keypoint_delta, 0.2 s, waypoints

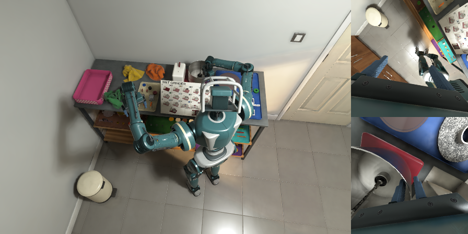R 214 1415 1251, -1 100 2, 51 2 -86, 22. L -278 1060 705, 0 100 0, 88 0 48, 110. Base. Camera 1578, -4 85 52, 100 4 0

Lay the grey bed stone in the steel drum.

R500494500 L500500500 B500500500
